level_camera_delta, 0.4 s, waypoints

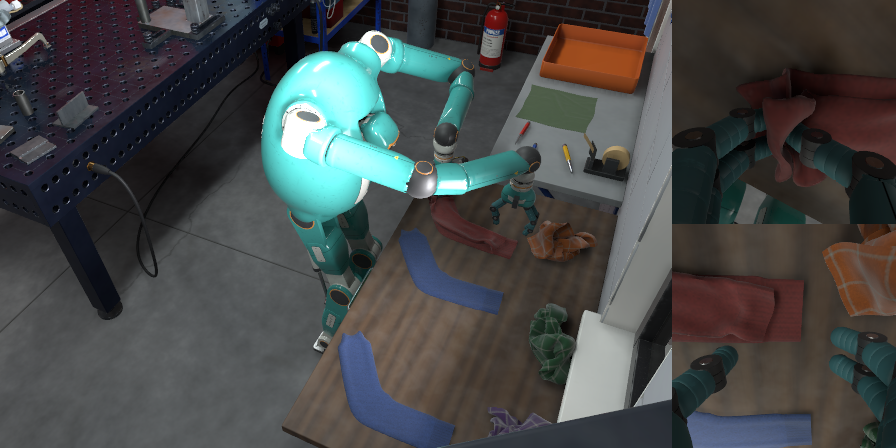R 456 1191 1191, 0 100 0, 90 0 -44, 69, tips 0 -44 146, 12 42 147, -12 43 147. L 287 1278 1436, 0 100 0, 13 0 -99, 0, tips 0 8 142, 12 -9 145, -12 -9 144. Base. Camera 2078, -3 70 71, 100 4 0

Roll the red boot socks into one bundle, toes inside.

R500500500500500500501t500499500i500500500m500500500 L500484493500500500501t500483491i500514494m500514494
